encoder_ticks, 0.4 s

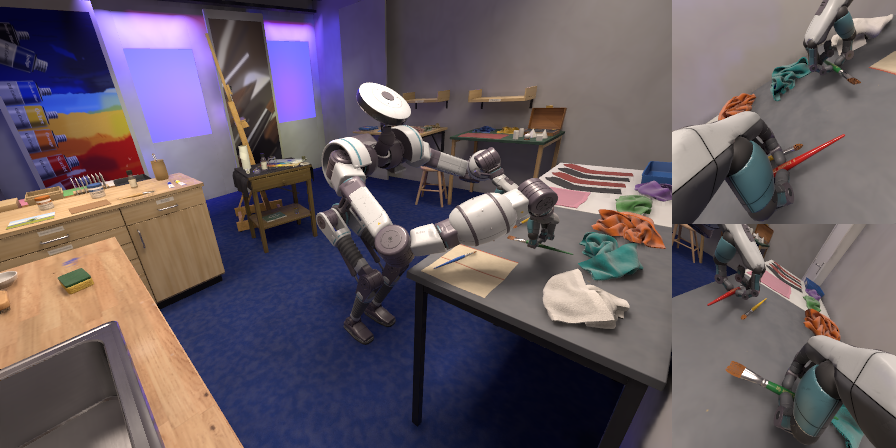R joints 100 21 -51 84 79 -81 -30, 815 49 841, 1 1 -100, 16 99 1, 0, tips 25 43 133, 28 71 135, 9 55 81. L joints 71 60 -30 137 46 -94 57, 617 266 840, -1 0 -100, -100 -7 1, 0, tips 24 -42 133, 27 -70 135, 9 -55 81. Torso joints 280. Base. Camera 1107 -1068 1407, -72 57 -41, 65 76 -8
3181,2288,1469,3008,2949,1131,1705,0,25,43,133,28,71,135,9,55,81,2853,2733,1709,3601,2571,975,2691,0,24,-42,133,27,-70,135,9,-55,81,280,0,0,2048

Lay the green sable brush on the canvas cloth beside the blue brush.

3159,2346,1473,3104,2897,1157,1854,0,25,46,132,28,68,133,9,55,82,2852,2733,1709,3601,2570,975,2691,0,24,-45,132,28,-67,133,9,-55,82,281,0,0,2048
